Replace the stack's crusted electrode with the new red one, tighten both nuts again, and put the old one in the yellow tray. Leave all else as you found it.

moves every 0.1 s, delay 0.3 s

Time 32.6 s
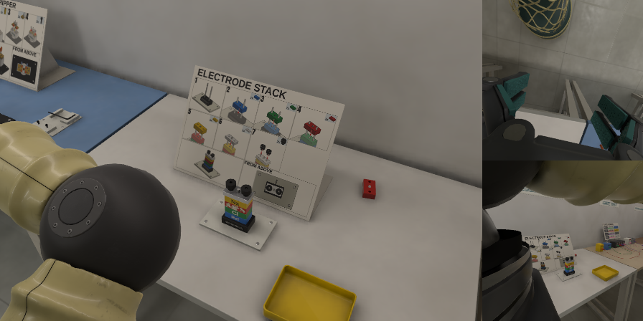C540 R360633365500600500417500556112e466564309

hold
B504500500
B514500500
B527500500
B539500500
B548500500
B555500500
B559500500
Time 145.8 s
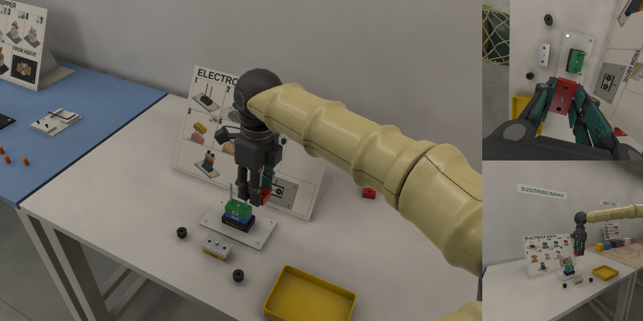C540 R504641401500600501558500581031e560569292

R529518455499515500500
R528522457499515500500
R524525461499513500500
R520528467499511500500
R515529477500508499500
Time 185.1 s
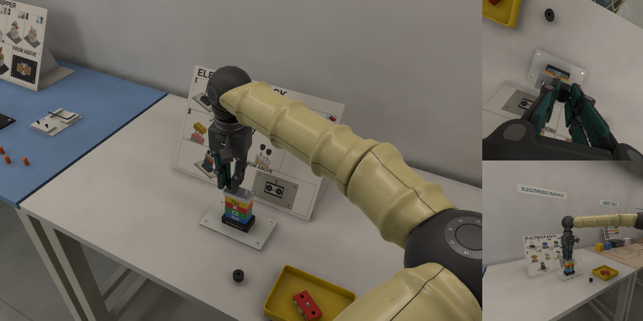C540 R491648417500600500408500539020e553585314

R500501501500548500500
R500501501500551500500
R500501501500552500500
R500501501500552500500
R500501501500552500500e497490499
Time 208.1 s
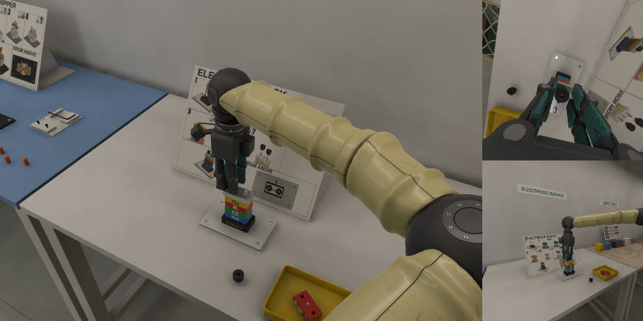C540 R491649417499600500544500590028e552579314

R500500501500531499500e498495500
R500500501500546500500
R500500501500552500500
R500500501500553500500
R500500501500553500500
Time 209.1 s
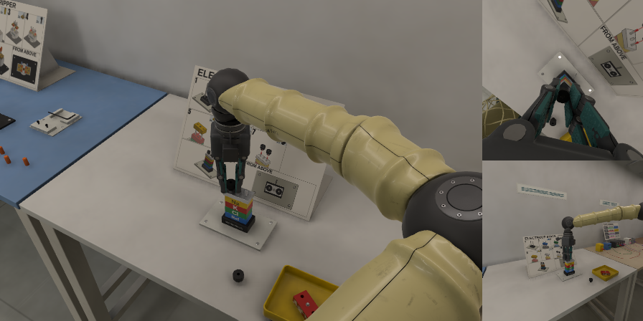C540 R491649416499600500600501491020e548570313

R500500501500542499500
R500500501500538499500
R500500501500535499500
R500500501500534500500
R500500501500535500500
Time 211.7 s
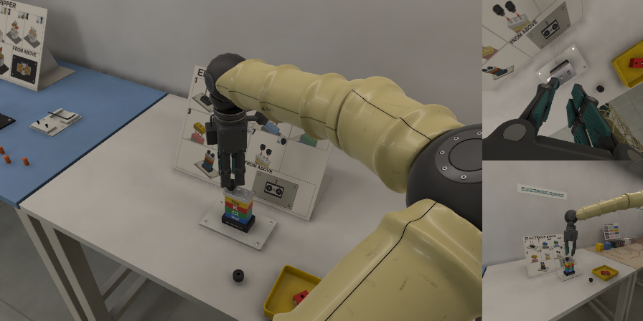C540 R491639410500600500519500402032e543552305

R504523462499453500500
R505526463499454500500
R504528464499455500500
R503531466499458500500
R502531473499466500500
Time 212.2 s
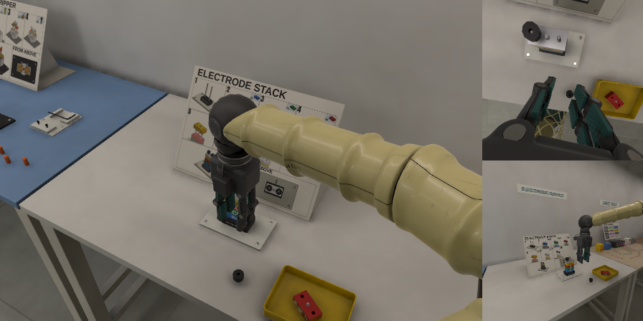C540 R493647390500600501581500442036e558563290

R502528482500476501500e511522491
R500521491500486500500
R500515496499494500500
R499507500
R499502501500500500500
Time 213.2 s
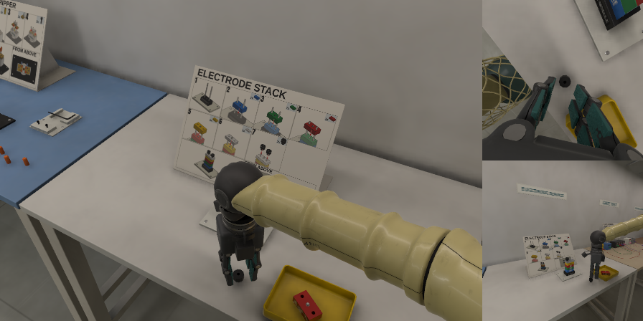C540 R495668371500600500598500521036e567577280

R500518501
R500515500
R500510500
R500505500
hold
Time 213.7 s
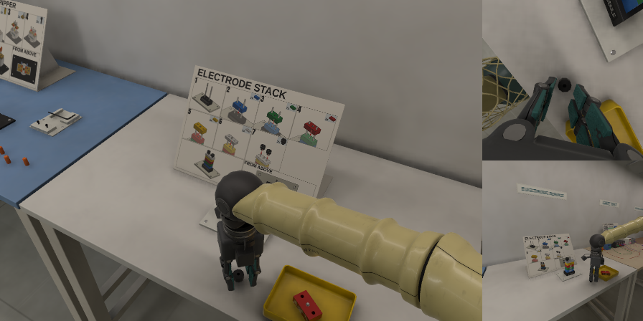C540 R495674371500600500598500521035e567580282

hold
R499499500500500500466
hold
hold
R500500500
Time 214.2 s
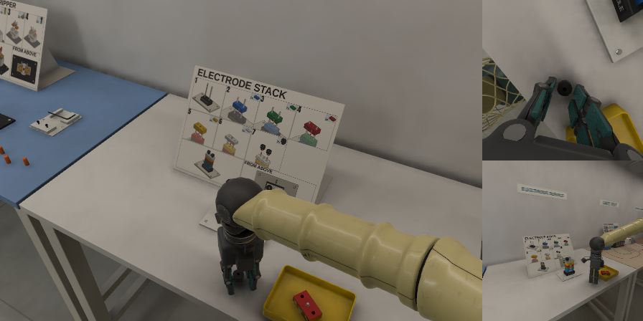C540 R495677371500600500598500521035e567581283

hold
hold
R500496500
R500491500
R499486500
R499484500e500496496
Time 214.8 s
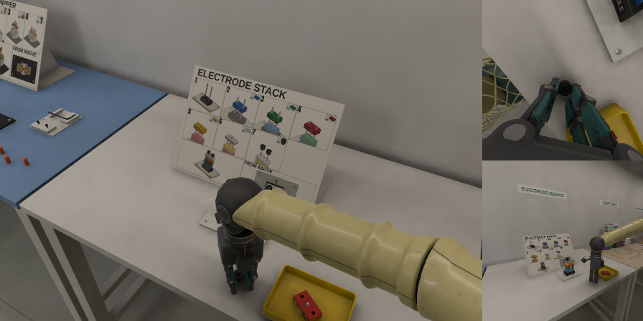C540 R495677371500600500598500521022e567581283

R499486500
R500490500
R500495500
hold
hold
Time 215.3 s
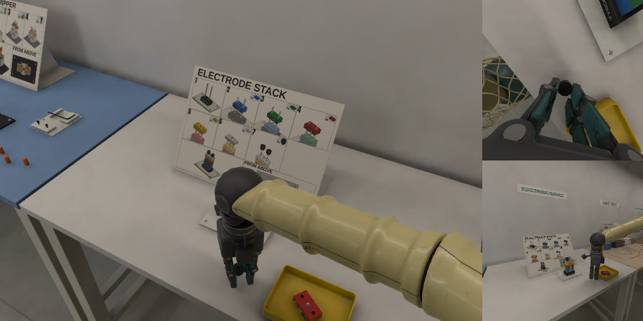C540 R495671371500600500598500521022e567578281

R500494505500496500500
R501488510500491500500
R502481517500483500500
R503476523500474500500
R504471528500465500500
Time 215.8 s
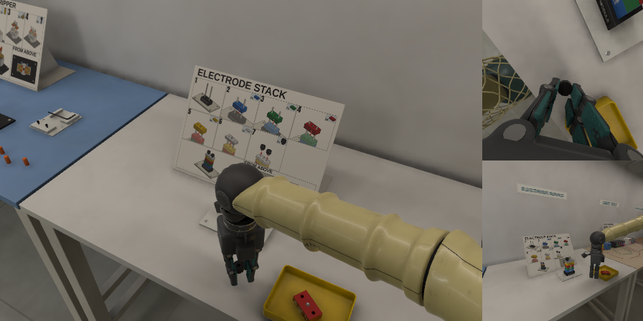C540 R495669371500600500598500522022e567578281

R504469531500459499500e494499516
R505470532500456499500
R505472531500455500500
R504473532500454500500
R504474533500454500500
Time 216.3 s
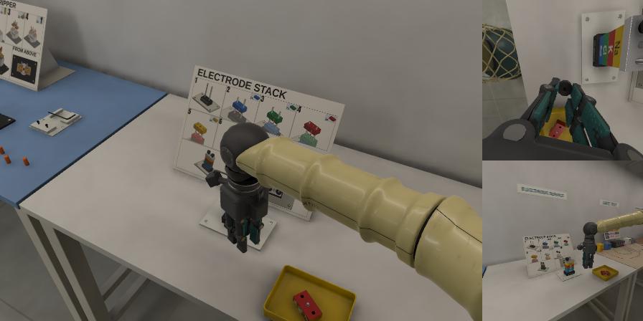C540 R497657383499600500577500564022e564575287

R505476535500456500500
R505479536501460500500
R505487533501467499500e490506523
R504502524501476499500
R502513515501485500500
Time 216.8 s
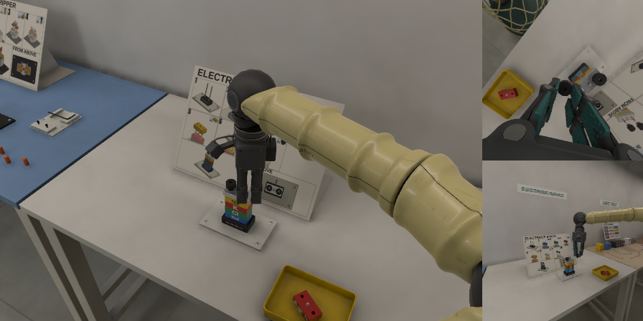C540 R500642400499600499503501600022e559575298

R501515506500493500500
R500512501
hold
hold
hold
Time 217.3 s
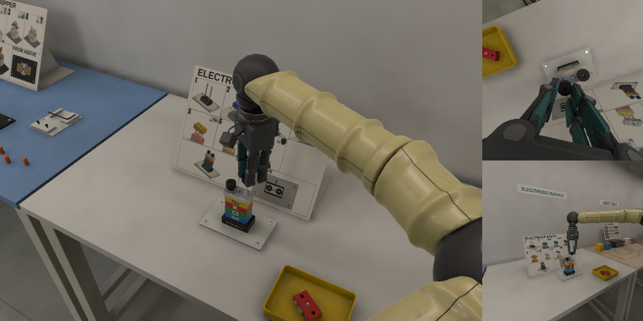C540 R503641413499600499457500590022e556580307

R500503499
R500506499
R500507499
R500506500
R499506500
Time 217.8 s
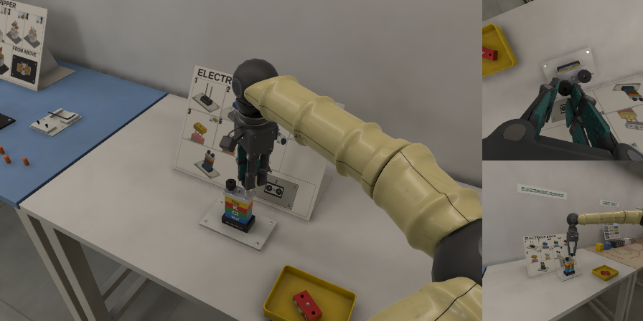C540 R503643413500600499457500590022e557580307

R499509500
R500511500
R500508500
hold
hold
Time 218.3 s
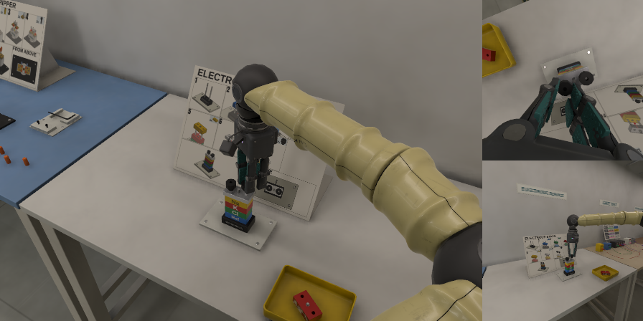C540 R503646413500600499457500590022e557582307

R501502500501509500500
R501502499501519500500
R501502498501530499500
R501502497500538499500
R500502496500544500500e500493495
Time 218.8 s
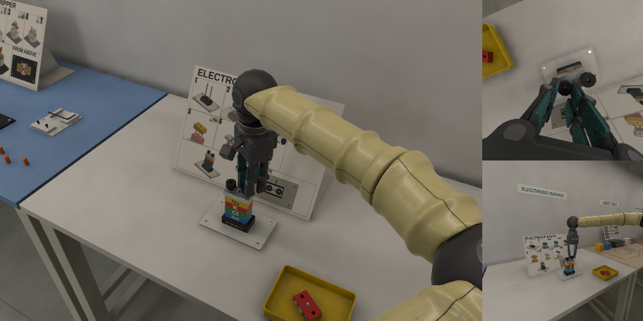C540 R503648413499600499461500592022e557582307

R499502495500547500500e500493495
R498502496500549500500e498490497
R497502496500549499500e497487497
R496502497500549499500e496487498
R496502498500549500500
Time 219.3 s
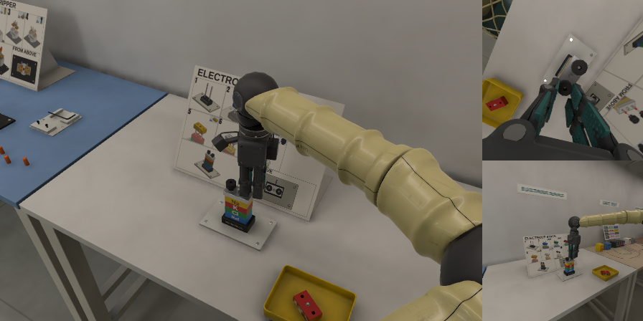C540 R503648410499600500531500595022e557578304

R495502499500548500500
R495502499500545500500
R497502500500529500500
R499502501500511500500
hold
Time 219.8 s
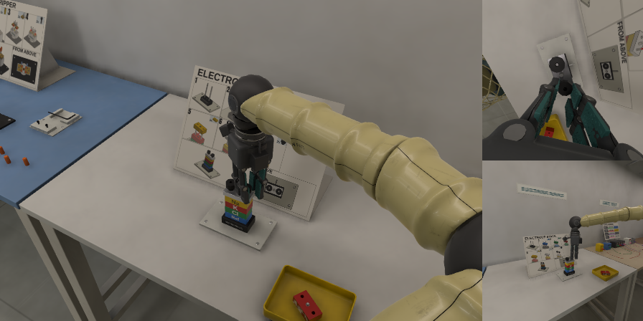C540 R501648408500600500594500535022e555571303

hold
R500501501500500500514
R500500500500497500508
R503500501500479500500
R505499502500460500500
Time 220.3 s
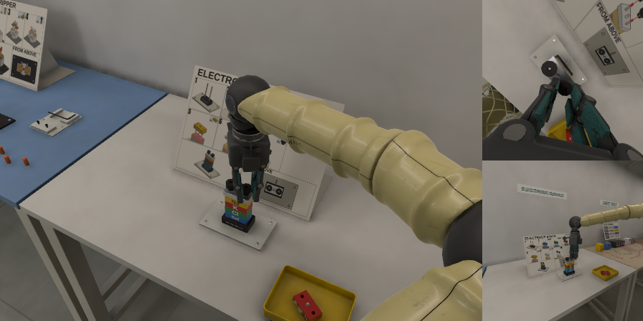C540 R500648408500600500600500510022e554568303

R505499503500451500500
R505500504500449499500e506517502
R504500505500449500500
R503500505500449500500
R501500506500449500500
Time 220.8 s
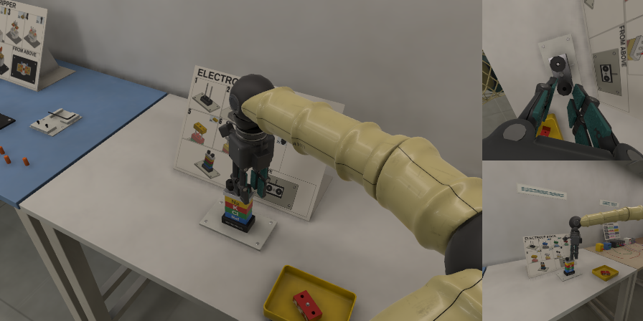C540 R502648409499600500583500556030e556572303

R500500506500449500500
R499500507500449500500
R499500506500453499470
R499500504500471499500
R499500501500490500500
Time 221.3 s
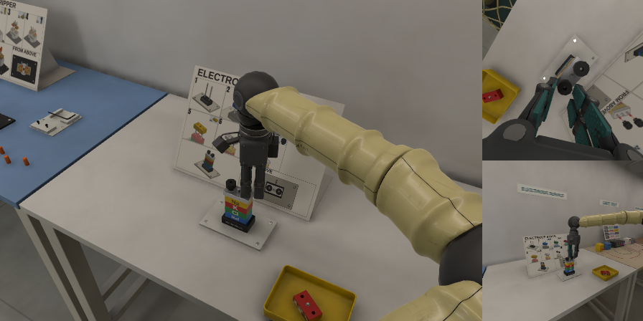C540 R503648412499600500501500600030e557580305

hold
R499500500500503500500
R500500498500521500500e501499498
R500500495501541500500
R500500494501550500500
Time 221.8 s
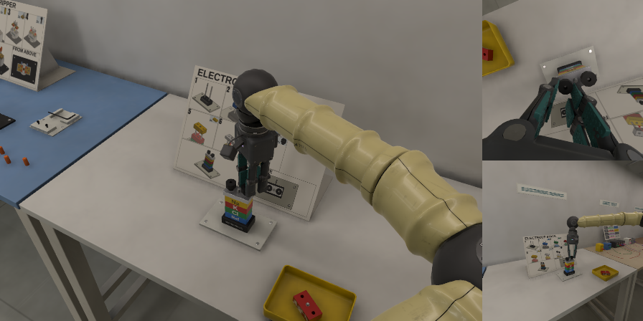C540 R503648413500600499457500590024e557582307

R499500494500551500500
R497500495500551500500
R496500495501552500500e498489496
R495500496501552500500
R494500497501551500500
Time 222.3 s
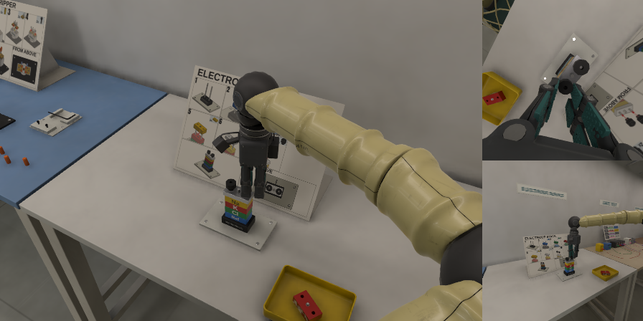C540 R503648411500600500515500599024e557578304

R493500499500551500500
R494500500500548500515
R496500501501530500507
hold
hold
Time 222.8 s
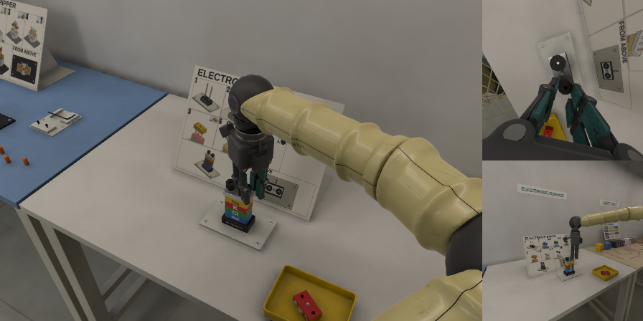C540 R501648408500600500593500536024e555571303

R500500500500497500500
R502500501500479500500
R504500502500459500500e507515500
R506500503500451500500e507518501
R506500504500449500500e506516501
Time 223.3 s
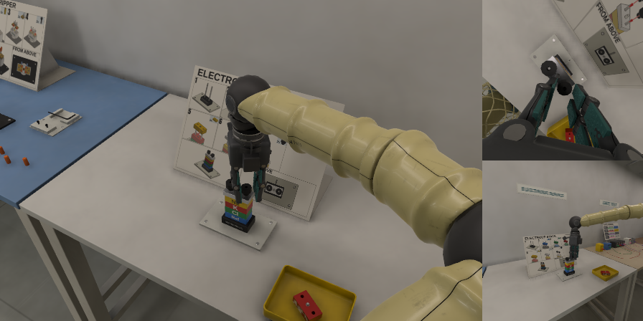C540 R500648408500600500599500510031e554568303

R504500505500449500500e504514503
R502500505500449500500e503513504
R501500506500449500500e502513505
R501500506500449499500e501513506
R499500507500449499500
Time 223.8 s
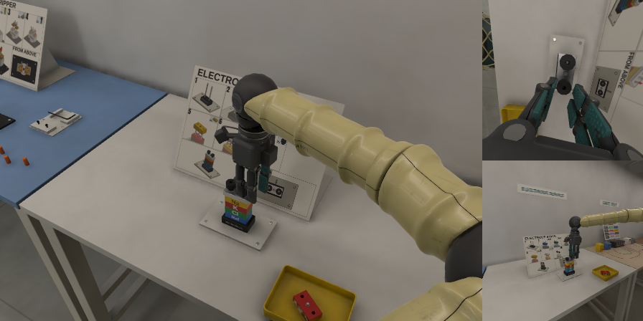C540 R503648410500600500555500583031e557576303

R498500506500453500469
R499500504500471500500
R500500501500490500500
hold
R500500500500503500500
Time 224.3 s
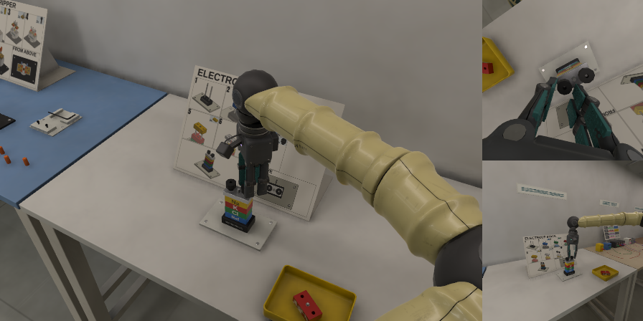C540 R503648413500600500465500594030e558582306

R500500498500521500500
R501500496500541500500
R500500494500550500500
R499500494500552500500e500490494
R498500495500552500500e499490495
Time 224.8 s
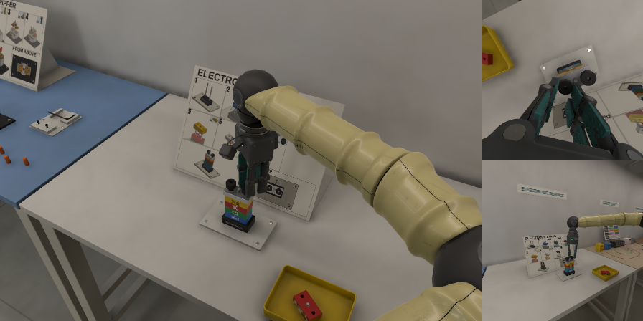C540 R503648413500600500468500595024e557582306

R496500495500552500500e497488497
R495500496500552500500e496486497
R494500497500551500500e495485498
R494500498500551500500e494485500
R494500499500548500500e494486501
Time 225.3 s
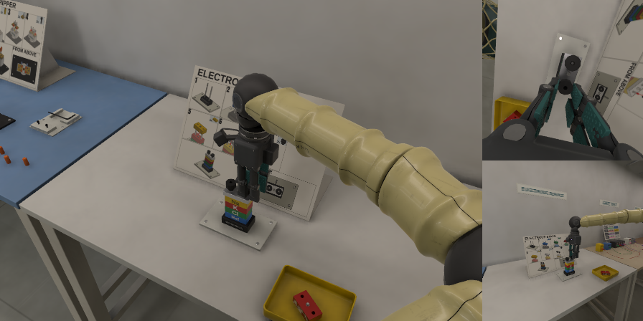C540 R503648409499600500559500581024e557576303

R496500501500531500500
hold
hold
hold
R500500502500500500514
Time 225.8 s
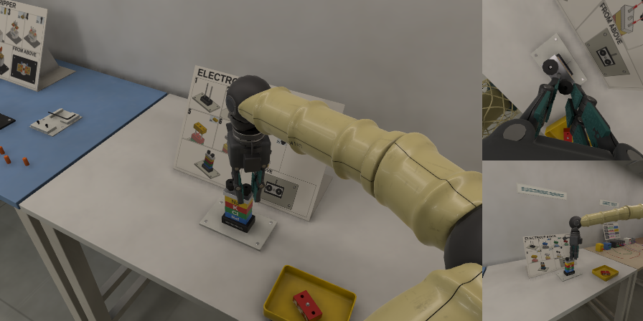C540 R500648408500600500599500514024e554569303

R500500502500500500507
hold
hold
R501500500501489500500
R503500501501469500500
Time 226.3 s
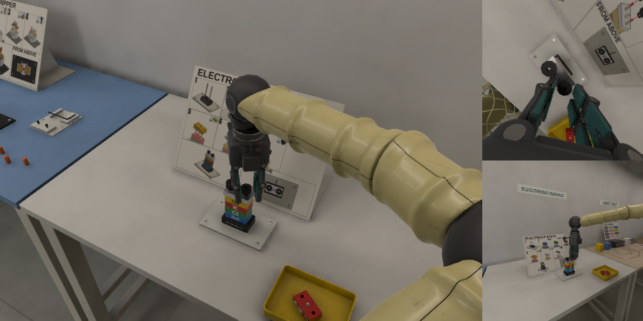C540 R500648408500600500600500510031e554569303

R505500502500454500500
R506500503499449500500
R505500504500449500500
R503500505500449500500e504516503
R502500506500449500500e503516505
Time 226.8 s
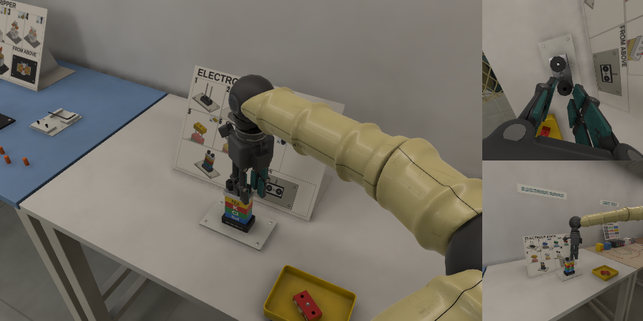C540 R502648409500600500582500557031e556572303

R501501506500449500500e502515506
R500499507500449500500
R498500506500449500500
R498500505500461500469
R499501502500481499500
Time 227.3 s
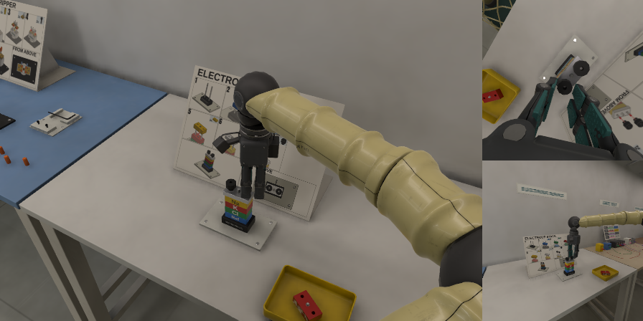C540 R503648412499600500501500600031e558580305

hold
hold
R500499499501512500500
R501499497501532500500
R501499495500546500500
